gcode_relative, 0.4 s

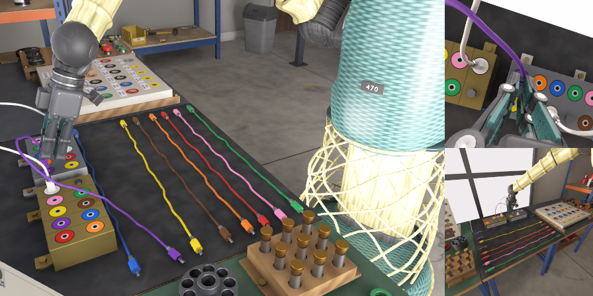R 869 -419 98, 35 -12 -93, -36 -93 -2, 8. Base. Camera 1183 324 531, -66 -56 -51, -65 76 0

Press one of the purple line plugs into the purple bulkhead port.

G91 G1 X-0.4 Y0.8 Z-11.4 A0.0 B0.0 C0.0 S0.2
